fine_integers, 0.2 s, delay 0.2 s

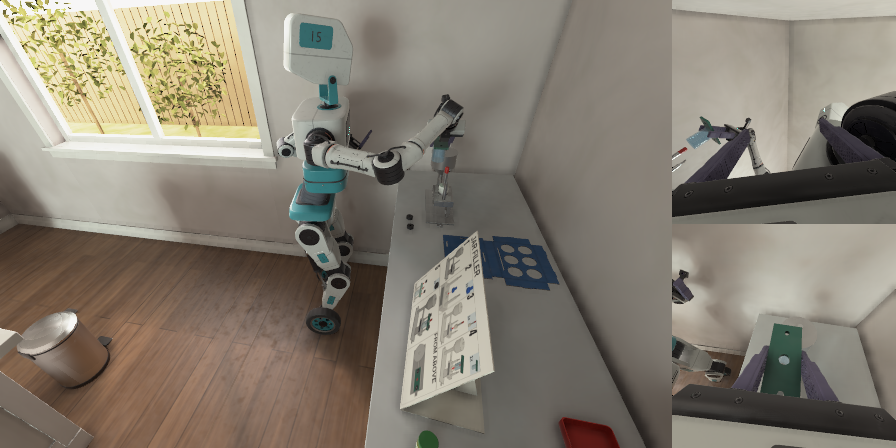R 523 -46 320, 8 71 -70, 99 -11 0, 54. L 179 188 328, 44 -46 77, -79 22 58, 128. Base. Camera 251 -1270 823, -12 79 -60, 99 10 -6
52258,-4577,31952,-18691,-16681,-7760,5380,17897,18841,32811,7205,1167,11384,12800,0,0,0

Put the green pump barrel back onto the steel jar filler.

55751,-8644,29010,-18741,-16687,-7783,4422,17893,18838,32811,7203,1165,11385,12800,0,1,4
